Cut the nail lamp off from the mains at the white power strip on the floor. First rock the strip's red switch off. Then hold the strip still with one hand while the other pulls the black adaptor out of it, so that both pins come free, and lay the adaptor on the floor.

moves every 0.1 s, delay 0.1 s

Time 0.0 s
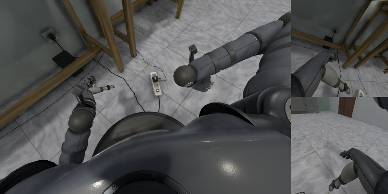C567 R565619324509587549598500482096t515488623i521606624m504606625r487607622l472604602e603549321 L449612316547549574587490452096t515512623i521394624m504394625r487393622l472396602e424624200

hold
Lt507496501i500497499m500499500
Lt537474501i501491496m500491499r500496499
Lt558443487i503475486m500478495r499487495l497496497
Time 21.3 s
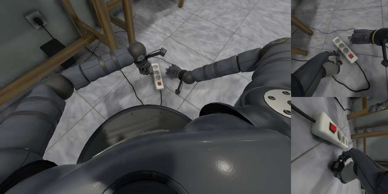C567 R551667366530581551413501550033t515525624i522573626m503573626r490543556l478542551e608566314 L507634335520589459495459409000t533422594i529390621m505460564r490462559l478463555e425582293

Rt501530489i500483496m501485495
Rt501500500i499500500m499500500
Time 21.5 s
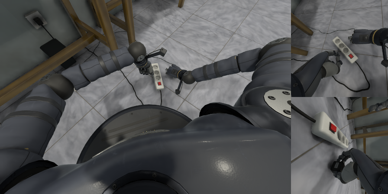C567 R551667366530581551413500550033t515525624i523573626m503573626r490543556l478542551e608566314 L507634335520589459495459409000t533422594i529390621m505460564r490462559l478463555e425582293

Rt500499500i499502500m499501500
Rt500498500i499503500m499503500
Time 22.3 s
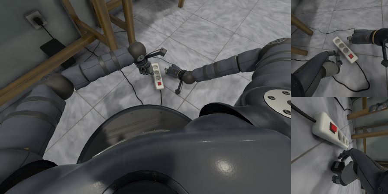C567 R551667366530581551413500550070t515506624i523591626m505590626r490542560l478541554e608566314 L507634335520589459495459409000t533422594i529390621m505460564r490462559l478463555e425582293

Rr500499505
Rt500501500r500500502
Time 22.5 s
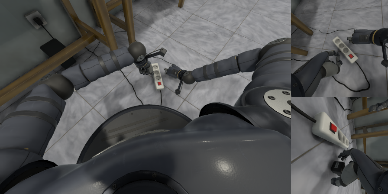C567 R551667366530581551413500550072t515503624i524591626m506590626r490541564l478539557e608566314 L507634335520589459495459409000t533422594i529390621m505460564r490462559l478463555e425582293

R500496500l500500502
R500489499m500499499r500500501
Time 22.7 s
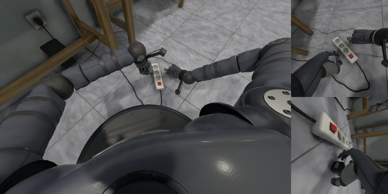C567 R551667366530581551413500550071t515504624i524590626m506590626r490541565l479539559e608566313 L507634335520589459495459409000t533422594i529390621m505460564r490462559l478463555e425582293

R499482498
R498476497
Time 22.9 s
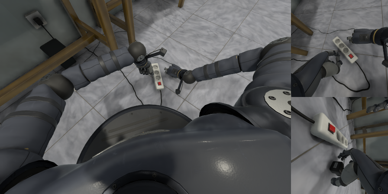C567 R551664366530581551413500550070t515504624i524590626m506590625r490541566l478539560e610564313 L507634335520589459495459409000t533422594i529390621m505460564r490462559l478463555e425582293

R497473495
R496472494e513490489
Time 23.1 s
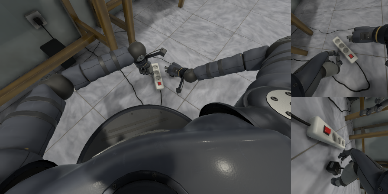C567 R551660365530581551413500550070t515504624i524590626m506589625r490541566l478539560e611562312 L507634335520589458495459409000t533422594i529390621m505460564r490462559l478463555e425582293

R496472493e511490490
R495473491
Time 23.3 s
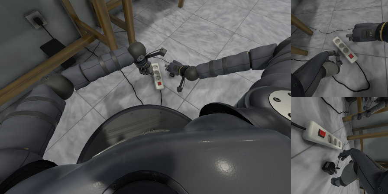C567 R550652363530581551413500550070t515504624i524590626m506589625r490541566l478539560e615558309 L507634335520589458495459409000t533422594i529390621m505460564r490462559l478463555e425582293

R495476492
R496482493
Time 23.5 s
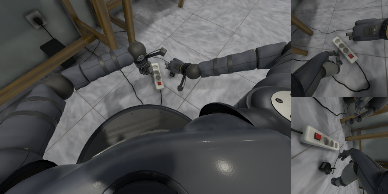C567 R549647362530581551413500550070t515504624i524590626m506589625r490541566l478539560e616557308 L507634335520589458495459409000t533422594i529390621m505460564r490462559l478463555e425582293

R497488496
R499495498
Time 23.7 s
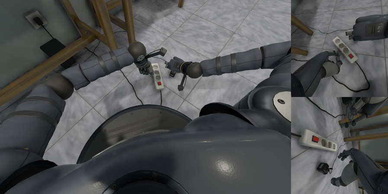C567 R548643360530581551413500550070t515504624i524590626m506589625r490541566l478539560e617555306 L507634335520589459495459409000t533422594i529390621m505460564r490462559l478463555e425582293

hold
hold
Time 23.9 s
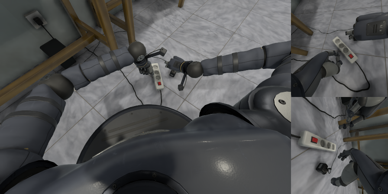C567 R548642360530581551413500550070t515504624i524590626m506589625r490541566l478539560e617555306 L507634335520589459495459409000t533422594i529390621m505460564r490462559l478463555e425582293

hold
hold
R499499500
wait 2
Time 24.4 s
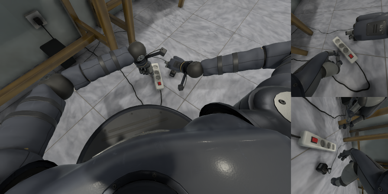C567 R547642360530581551413500550070t515504624i524590626m506589625r490541566l478539560e617555306 L507634335520589459495459409000t533422594i529390621m505460564r490462559l478463555e425582293

hold
hold
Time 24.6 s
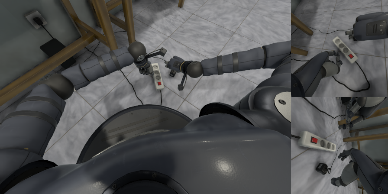C567 R547642360530581551413500550070t515504624i524590626m506589625r490541566l478539560e617555306 L507634335520589459495459409000t533422594i529390621m505460564r490462559l478463555e425582293

hold
hold
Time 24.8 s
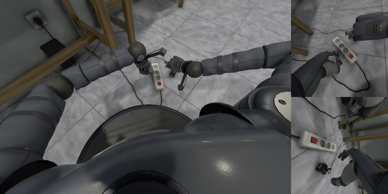C567 R547642360530581551413500550070t515504624i524590626m506589625r490541566l478539560e617555306 L507634335520589459495459409000t533422594i529390621m505460564r490462559l478463555e425582293

hold
hold
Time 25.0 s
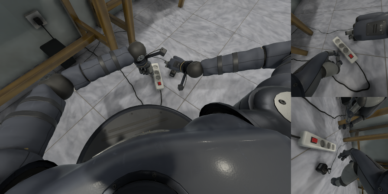C567 R547642360530581551413500550070t515504624i524590626m506589625r490541566l478539560e617555306 L507634335520589459495459409000t533422594i529390621m505460564r490462559l478463555e425582293

hold
hold
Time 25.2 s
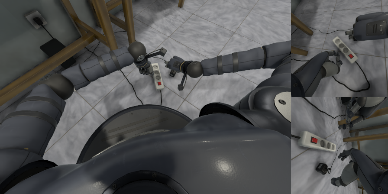C567 R547642360530581551413500550070t515504624i524590626m506589625r490541566l478539560e617555306 L507634335520589459495459409000t533422594i529390621m505460564r490462559l478463555e425582293

done
